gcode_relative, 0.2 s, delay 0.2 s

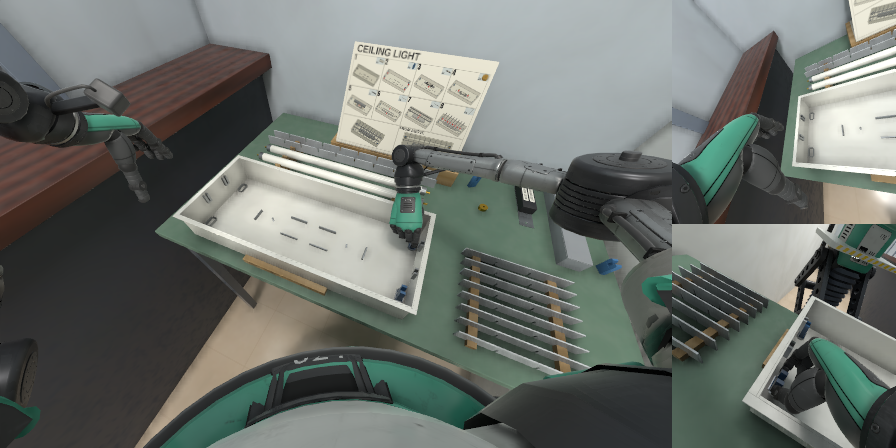R 390 -269 41, -12 -28 -95, -92 39 0, 9, tips 17 30 124, 15 64 125, 7 45 63, -10 43 56, -22 41 51. L 460 285 272, 0 0 -100, -100 0 0, 96, tips 15 12 123, 21 -106 124, 4 -106 125, -13 -107 122, -28 -104 102. Base. Head -7 51. Camera 95 -9 557, 58 -8 -81, -13 -99 1

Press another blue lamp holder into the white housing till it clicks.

T1 G91 G1 X0.1 Y0.4 Z0.1 A0.0 B0.0 C0.0 S0.0
T1 M100 (thumb) -2.5 -18.3 13.0
T1 M100 (index) -4.2 17.8 14.1
